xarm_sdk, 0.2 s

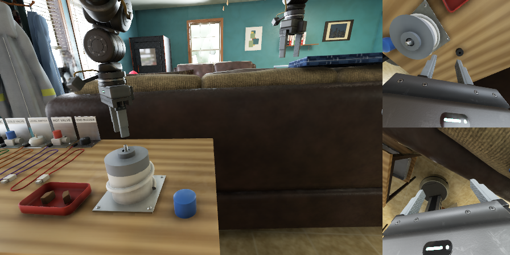R 487 -335 315, 0 0 -100, 0 -100 0, 110. L 606 345 142, 0 0 -100, 100 -3 0, 46. Camera 105 500 311, 74 -59 -33, -64 -77 -5
right.set_servo_cartesian([487.5, -334.8, 315.3, 179.9, 0.1, 0.0])
right.set_gripper_position(850)
left.set_servo_cartesian([605.9, 345.3, 142.5, -179.9, 0.1, 88.3])
left.set_gripper_position(355)

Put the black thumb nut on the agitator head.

right.set_servo_cartesian([487.0, -334.5, 315.7, 180.0, 0.1, 0.0])
left.set_servo_cartesian([642.3, 336.1, 98.3, -179.8, 0.1, 114.3])
